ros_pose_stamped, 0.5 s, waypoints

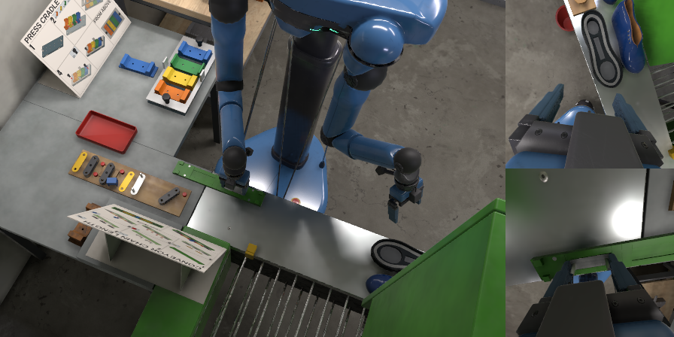R 355 -22 29, 1 0 -100, 16 -99 0, 69. L 195 511 195, 13 35 -93, 93 -36 0, 94. Base. Camera 930 333 1589, -39 -20 -90, -51 86 4
right_pose: {position: {x: 0.3546, y: -0.0223, z: 0.0293}, orientation: {x: -0.997, y: -0.081, z: -0.003, w: 0.002}}
right_gripper: {position: 0.0687}
left_pose: {position: {x: 0.1948, y: 0.5114, z: 0.1946}, orientation: {x: -0.811, y: -0.554, z: -0.155, w: 0.109}}
left_gripper: {position: 0.0940}
base: {forward: 0.0000, left: 0.0000, turn_left: 0.000}

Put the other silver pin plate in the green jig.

right_pose: {position: {x: 0.3547, y: -0.0237, z: 0.0358}, orientation: {x: -0.997, y: -0.081, z: -0.002, w: 0.000}}
right_gripper: {position: 0.0807}
left_pose: {position: {x: 0.1950, y: 0.5112, z: 0.1947}, orientation: {x: -0.811, y: -0.554, z: -0.155, w: 0.109}}
base: {forward: -0.0001, left: 0.0000, turn_left: 0.000}
